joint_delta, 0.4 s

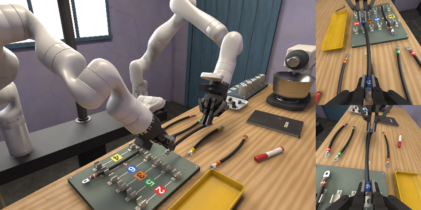R joints 11 50 -8 61 -37 62 105, 662 23 99, 2 65 -76, 97 18 17, 11. L joints -17 40 -14 79 -29 61 112, 635 246 99, 13 -55 -83, -99 -2 -14, 11. Camera 1055 -333 469, -71 57 -41, 63 78 0

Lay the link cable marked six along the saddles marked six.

R409443498621476493592489 L587456487591476378415489
